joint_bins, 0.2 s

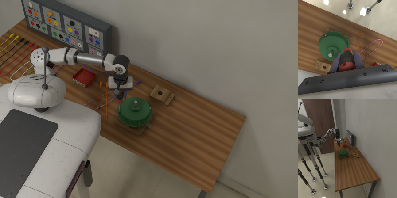R joints -44 112 67 123 58 96 -108, 558 -149 215, 0 0 -100, -39 92 0, 32. Torso joints 552. Base. Camera -461 -525 1569, 61 14 -78, 32 -94 8

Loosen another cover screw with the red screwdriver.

129 123 123 127 128 134 151 0 128 128 128 128
